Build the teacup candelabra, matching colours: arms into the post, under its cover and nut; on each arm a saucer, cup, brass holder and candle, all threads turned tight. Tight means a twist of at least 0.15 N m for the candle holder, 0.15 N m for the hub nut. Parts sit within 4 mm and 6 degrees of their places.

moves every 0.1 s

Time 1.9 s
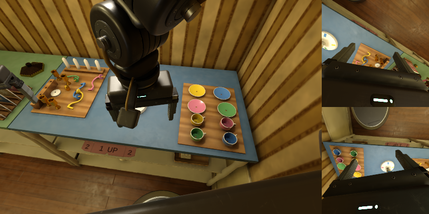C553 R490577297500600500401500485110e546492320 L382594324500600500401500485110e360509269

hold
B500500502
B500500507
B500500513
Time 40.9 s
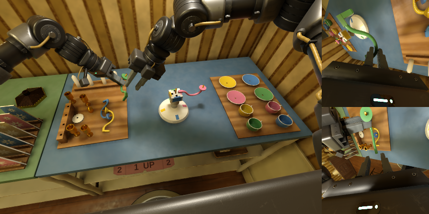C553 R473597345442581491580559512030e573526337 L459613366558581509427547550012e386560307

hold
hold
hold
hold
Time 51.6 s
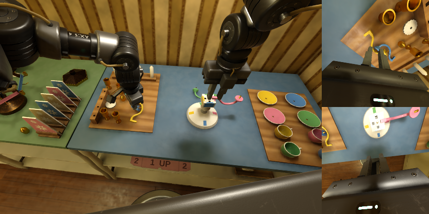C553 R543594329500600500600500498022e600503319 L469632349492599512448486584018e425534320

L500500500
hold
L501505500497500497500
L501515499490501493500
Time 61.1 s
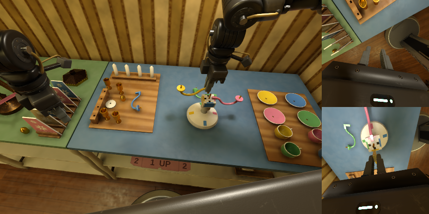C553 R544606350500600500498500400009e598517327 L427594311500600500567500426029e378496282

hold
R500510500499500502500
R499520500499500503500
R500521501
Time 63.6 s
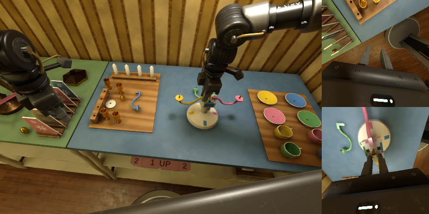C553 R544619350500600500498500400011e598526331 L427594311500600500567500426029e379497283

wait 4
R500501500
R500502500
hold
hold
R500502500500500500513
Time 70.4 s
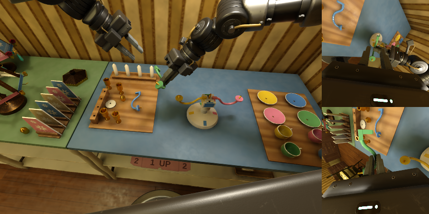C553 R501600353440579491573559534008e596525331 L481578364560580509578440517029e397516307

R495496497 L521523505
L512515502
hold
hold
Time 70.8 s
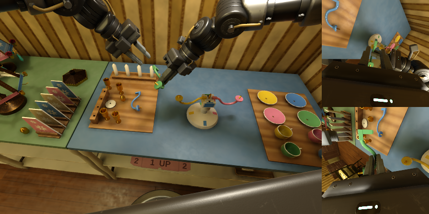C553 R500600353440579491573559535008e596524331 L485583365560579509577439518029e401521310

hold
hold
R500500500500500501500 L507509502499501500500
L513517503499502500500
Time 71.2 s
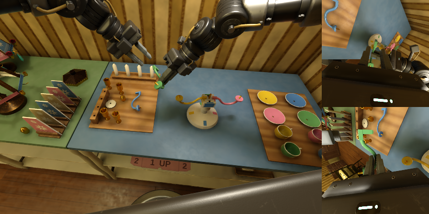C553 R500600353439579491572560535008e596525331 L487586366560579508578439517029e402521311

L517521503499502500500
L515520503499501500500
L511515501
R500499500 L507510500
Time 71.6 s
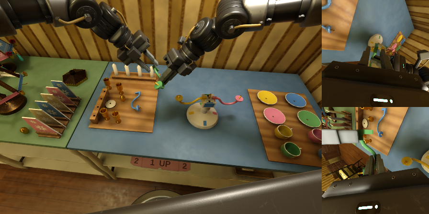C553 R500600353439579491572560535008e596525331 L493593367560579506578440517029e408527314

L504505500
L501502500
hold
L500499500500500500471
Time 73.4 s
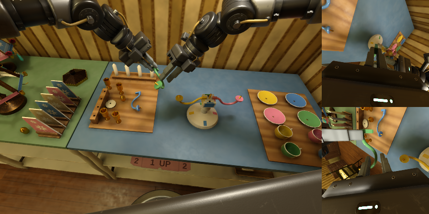C553 R504595354440579491572559535028e599523329 L493594367560579506578439517009e409527315

R529472497501500496500
R534481489502499491500 L492499494503504502500
R538495479503498484500 L477499486507511505500
R539504471504498479500e499468485 L463498479511517507500e475478485
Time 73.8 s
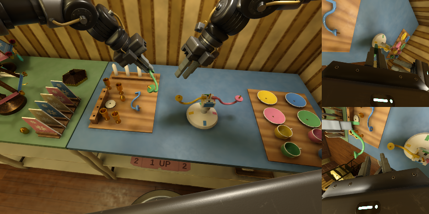C553 R519589348453588493580546538028e605514322 L487594363557582506582443504009e405525313

R539508468504498476500 L454497474514522508500
R541508467505498476500 L450497471514524510500
R541508468504498476500 L451498470513525510500
R538507472503498478500 L452498471512526510500
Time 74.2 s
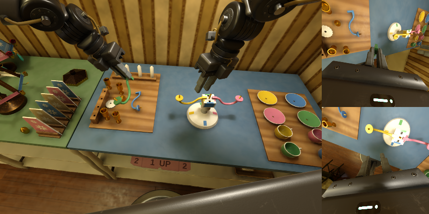C553 R536592335485599498590514542028e602502318 L467593351548588505583457464009e392515304

R532506476503498482500 L451498471512526510500
R521504484502499488500 L451497471511526510500e478477473
R509502492500499494500 L451497471510526510500e480478472
L456497474508524509500
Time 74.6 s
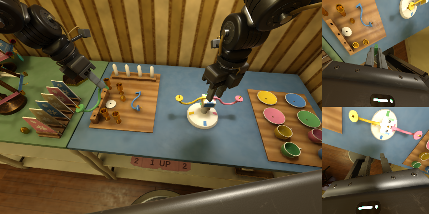C553 R543594329499600500590501543028e598497317 L446592340537593504567477429009e381506293

R501500500500500499500 L464499479506521507500e481494479
R500500501 L476499487504514505500e486501488
L488499494502507503500e493502495
hold
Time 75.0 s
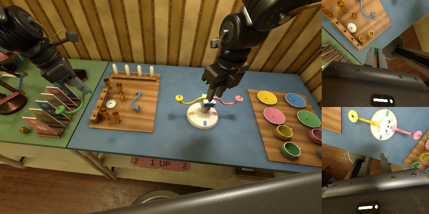C553 R543594329500600500590500543028e598497317 L438592335532595503554485418009e375505286

hold
hold
hold
hold
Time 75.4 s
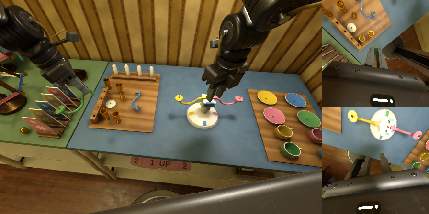C553 R543594329500600500590500543028e598497316 L438591335532595503555484418009e375505286

B500500496
B500500489
L501500500 B500500480
B500500473
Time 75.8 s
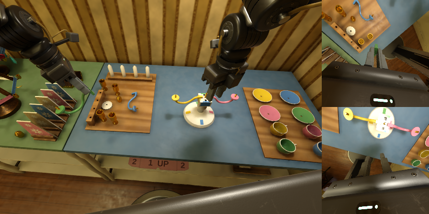C553 R543594329500600500590500543028e597497318 L438592335532595503555484418009e375505285

R502500499 B500500466
B500500458
L501499500 B500500452
B500500445
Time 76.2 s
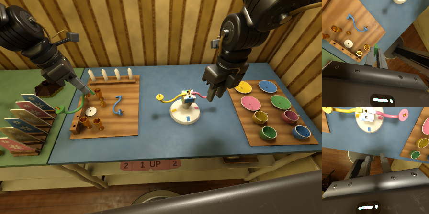C553 R543594329500600500590500543028e596497318 L438592335532595503555484418009e374505284

B500500440
L501500500 B500500435
B500500431
B500500426
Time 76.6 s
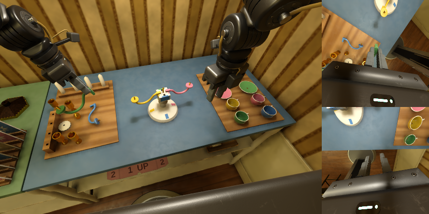C553 R543594329500600500590500543028e595497319 L438592335532595503555484418009e374505283

B500500424
B500500420
R501500499 L501499500 B500500419
B500500418
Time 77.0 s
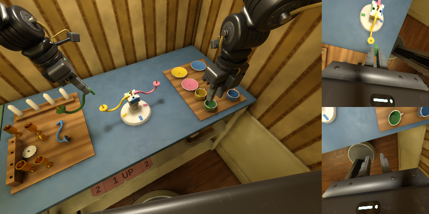C553 R543594329500600500590500543028e595497319 L438592335532595503555484418009e374505283

B500500417
B500500418
R500499500 B500500419
B500500421
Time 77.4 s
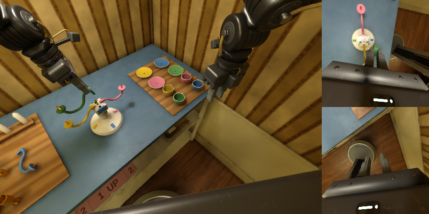C553 R543594329500600500590500543028e595497319 L438592335532595503555484418009e374505283

B500500426
B500500427
B500500432
B500500437
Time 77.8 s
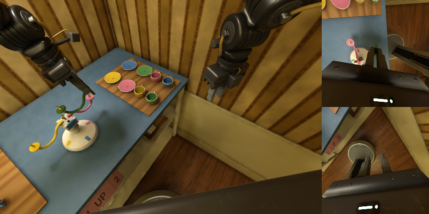C553 R543594329500600500590500543028e596497318 L438592335532595503555484418009e374505284

L499500499 B500500443
B500500448
B500500455
R499500500 B500500461
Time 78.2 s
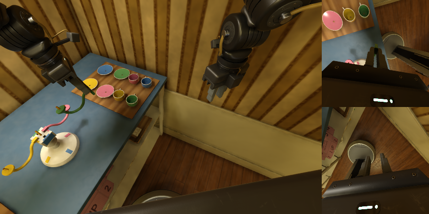C553 R543594329500600500590500543028e596497318 L438592335532595503555484418009e374505285

B500500468
B500500476
L499499499 B500500484
R498500500 L498499499 B500500492
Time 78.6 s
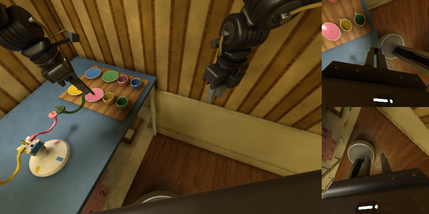C553 R543594329500600500590500543028e597497317 L438592335532595503555484418009e375505286

hold
hold
hold
hold
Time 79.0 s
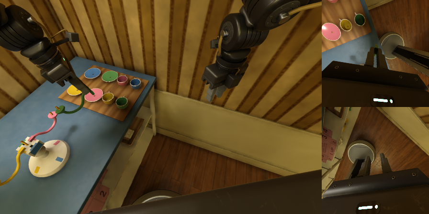C553 R543594329500600500590500543028e598497317 L438592335532595503555484418009e375505287

hold
L486504492502507503500
L470508483504514506500e484503486
L459510477505519507500e477509481
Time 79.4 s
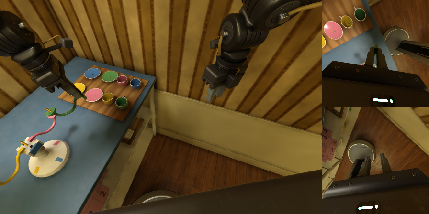C553 R543594329500600500590500543028e597497316 L429594330527596503544491411009e372506283

L455512476504521508500e475514481
L453513474504523509500e476514479
L453513475503523510500e476515479
L453512475502523510500e479512478
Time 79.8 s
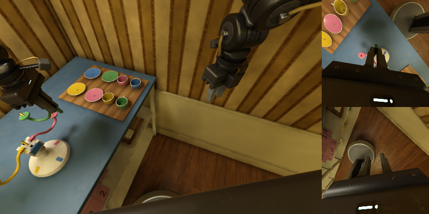C553 R543594329500600500590500543028e598497316 L410599320516599502513500401009e361512275

L453512474502524509500
L453512474501523509500
L454512475501523509500
L462510479500519508500
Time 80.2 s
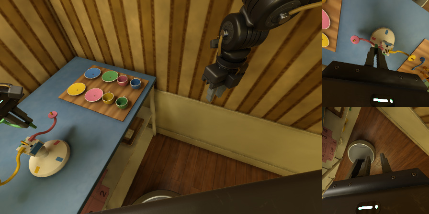C553 R543594329500600500590500543028e598497317 L390604310504600501479502402009e353516264

L471507484500515506500
L484504492500508504500
hold
L500500500
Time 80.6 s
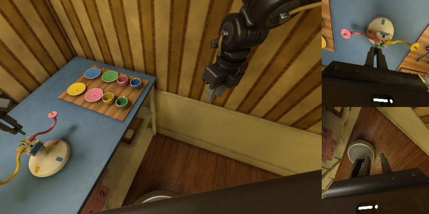C553 R543594329500600500590500543028e598497317 L384606306500600500469500405009e350518259

hold
L499500499
L495507492500498500500
L491514486500497500500e492510488
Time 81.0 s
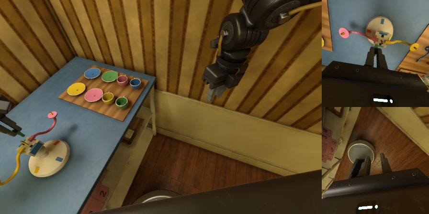C553 R543594329500600500590500543028e597497316 L383608304500600500471500404009e349519258

L491516486500497500500e492510488
L495513492e495508494
L498509497500499500500e498506499
L500506500e499503500
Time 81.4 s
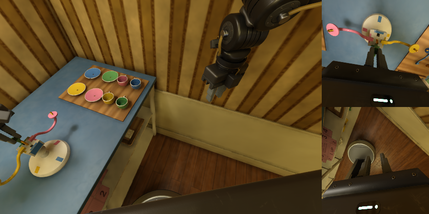C553 R543594329500600500590500543028e598497317 L381613301500600500473500404009e347523255

L500506500e500501501
L500509500e500504503
L500512500
L500514500
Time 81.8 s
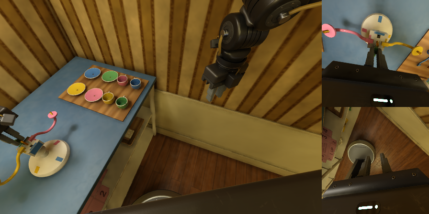C553 R543594329500600500590500543028e598497317 L381617301500600500473500404009e347525256

L500509500
hold
hold
L501500499500500500513
hold
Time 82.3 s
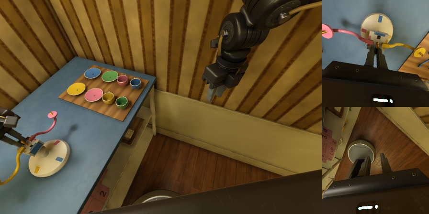C553 R543594329500600500590500543028e598497317 L381619301500600500473500404010e347526257

L500500500
hold
L500497500
L500485500
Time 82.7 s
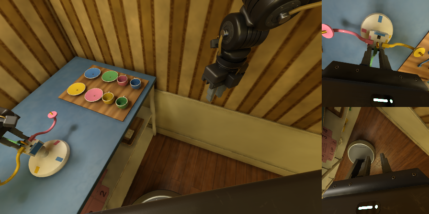C553 R543594329500600500590500543028e598497316 L381618301500600500473500404022e347526257

L501471500500499500500
L506465505501494500500
L514467511500487500504
L524478520500483500500
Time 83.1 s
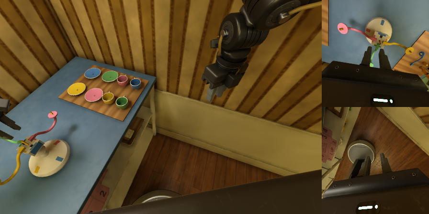C553 R543594329500600500590500543028e598497317 L385605305500600501485501401026e349520257

L533490528500480500500
L537497532499479500500
L539499533499480500500
L539500532500480500500
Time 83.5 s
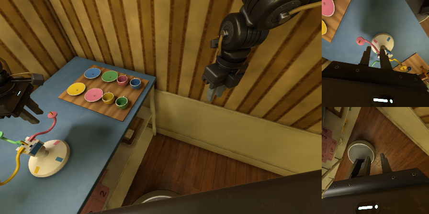C553 R543594329500600500590500543028e597497316 L400603318499600500515500401026e360514273

L538501531501480500500
L537502531501480499500e531496535
L535504530500480499500
L526510522500482500500
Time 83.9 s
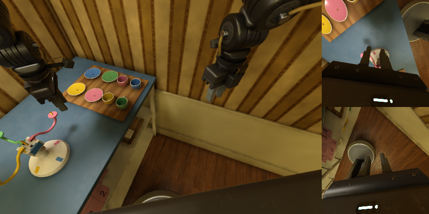C553 R543594329500600500590500543028e597497317 L416605330500600499543500410026e373512289

L516514513501486500500
L507510506501493500500
L501504501
hold
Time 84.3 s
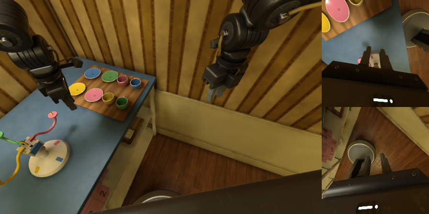C553 R543594329500600500590500543028e598497317 L419608333499600500552500414026e377515294

hold
hold
B500500504
B500500511
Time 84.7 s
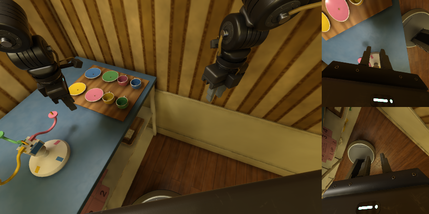C553 R543594329500600500590500543028e598497316 L418608333499600500551500414026e377515295

B500500520
B500500527
R498500500 L499500499500499499500 B500500535
B500500542
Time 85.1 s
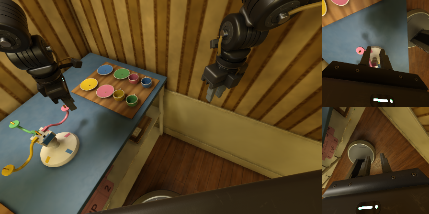C553 R543594329500600500590500543028e599497315 L418608332500600500552500415026e378515296

L499500500 B500500549
B500500555
L499500499 B500500562
B500500566
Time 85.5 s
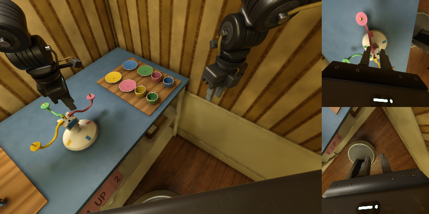C553 R543594329500600500590500543028e600497314 L418608332500600500552500415026e378515297

R499499500 B500500570
B500500574
B500500577
L499499499 B500500579
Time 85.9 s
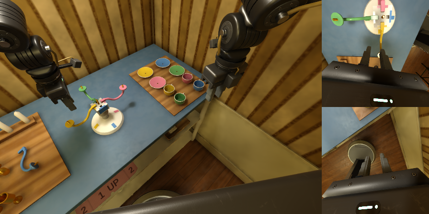C553 R543594329500600500590500543028e600497314 L418608332500600500552500415026e379515297

B500500580
B500500582
B500500582
B500500582
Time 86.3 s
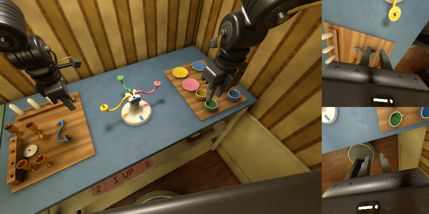C553 R543594329500600500590500543028e600497314 L418608332500600500552500415026e378515297

B500500578
B500500578
B500500574
B500500571
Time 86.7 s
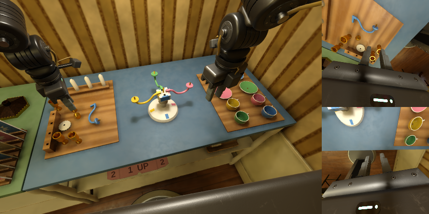C553 R543594329500600500590500543028e600497314 L418608332500600500552500415026e378515297

B500500566
B500500559
L501500500 B500500554
B500500549
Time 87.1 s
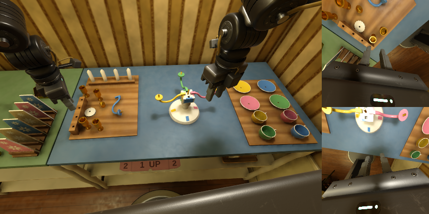C553 R543594329500600500590500543028e599497315 L418608332500600500552500415026e378515296

B500500542
B500500534
R501500499 L501500501 B500500527
B500500519
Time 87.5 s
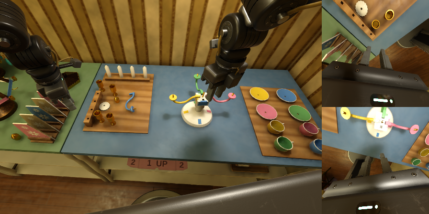C553 R543594329500600500590500543028e598497316 L418609333500600500552500415026e377516295

B500500510
R502500500 L502499500
hold
hold
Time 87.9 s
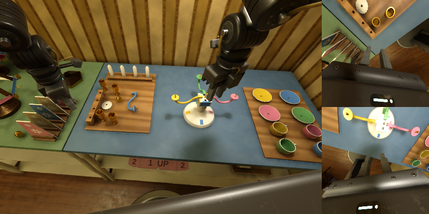C553 R543594329500600500590500543028e597497317 L419608333500600500552500415026e376515294

hold
L499500500
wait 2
R500500500
hold
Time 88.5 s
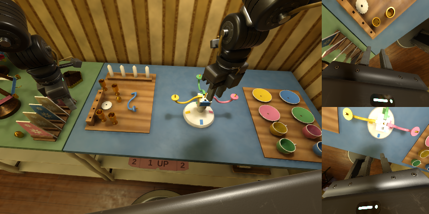C553 R543594329500600500590500543028e598497317 L418608333500600500552500415026e376515294

hold
L511508510500489500500
L522516520500477500500
L530521528500469500500
